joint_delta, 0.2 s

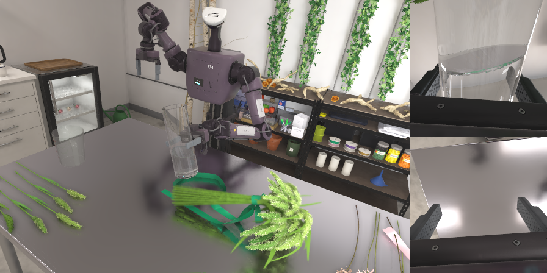R joints 162 33 -128 113 -79 55 154, 393 -171 324, 0 0 -100, 0 100 0, 110. L joints 8 28 -15 111 8 -25 10, 659 224 184, 100 -9 -1, 8 96 28, 90. Torso joints 745. Camera 1364 739 658, -78 -45 -45, -53 85 8

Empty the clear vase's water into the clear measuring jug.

R502502502503500501502500 L566461416452565487381490
